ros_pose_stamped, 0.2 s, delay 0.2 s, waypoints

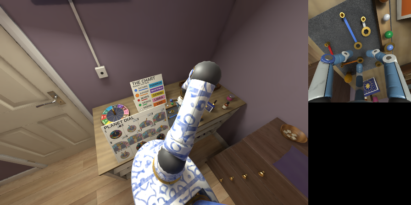R 363 -355 107, 7 -7 -99, 54 -83 10, 38, tips 0 -27 147, 23 13 147, -23 13 147. Base. Camera 7 112 808, 56 -33 -76, -50 -87 0
pose: {position: {x: 0.3629, y: -0.3547, z: 0.1069}, orientation: {x: 0.957, y: 0.285, z: 0.022, w: 0.046}}
gripper: {position: 0.0375}
thumb: {thumb_x: 0.0000, thumb_y: -0.0268, thumb_z: 0.1466}
index: {index_x: 0.0232, index_y: 0.0132, index_z: 0.1469}
middle: {middle_x: -0.0234, middle_y: 0.0130, middle_z: 0.1469}
base: {forward: 0.0000, left: 0.0000, turn_left: 0.000}

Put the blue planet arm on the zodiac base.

pose: {position: {x: 0.3662, y: -0.3577, z: 0.0637}, orientation: {x: 0.897, y: 0.443, z: 0.005, w: 0.007}}
gripper: {position: 0.0379}
thumb: {thumb_x: 0.0000, thumb_y: -0.0273, thumb_z: 0.1466}
index: {index_x: 0.0237, index_y: 0.0134, index_z: 0.1470}
middle: {middle_x: -0.0236, middle_y: 0.0127, middle_z: 0.1465}
base: {forward: 0.0000, left: 0.0001, turn_left: 0.000}
